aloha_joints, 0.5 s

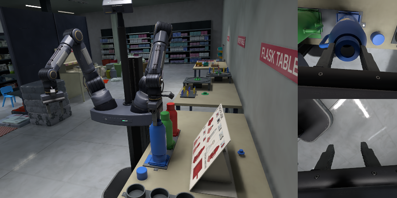R joints -38 20 -45 111 -7 53 -56, 404 -248 307, 0 0 -100, 82 -57 0, 53. L joints -18 5 -36 132 -27 41 91, 289 307 255, -1 1 -100, 100 -1 -1, 49. Torso joints 584. Base. Camera 1211 600 690, -90 -32 -30, -32 95 -6
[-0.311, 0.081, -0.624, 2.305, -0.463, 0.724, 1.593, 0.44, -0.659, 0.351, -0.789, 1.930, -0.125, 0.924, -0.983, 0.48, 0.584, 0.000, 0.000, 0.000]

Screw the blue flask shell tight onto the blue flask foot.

[-0.290, 0.129, -0.630, 2.319, -0.450, 0.660, 1.578, 0.36, -0.659, 0.351, -0.789, 1.931, -0.126, 0.923, -0.983, 0.48, 0.584, 0.000, 0.000, 0.000]
